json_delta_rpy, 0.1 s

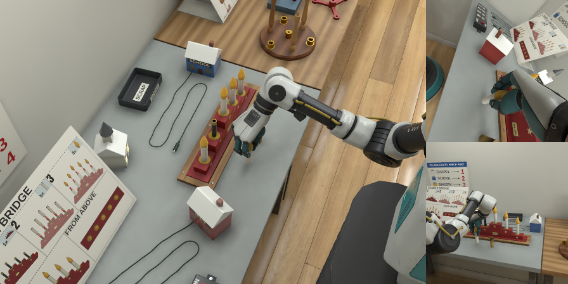R 447 -264 79, 1 0 -100, 42 91 0, 11, tips 16 33 125, 24 59 125, 6 59 126, -10 40 60, -21 40 54. Base. Camera 205 518 1236, 24 -53 -81, -91 -41 0

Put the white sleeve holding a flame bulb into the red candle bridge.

{"arm": {"position": {"x": -0.3, "y": -0.1, "z": 20.2}, "grip": 0.00}}
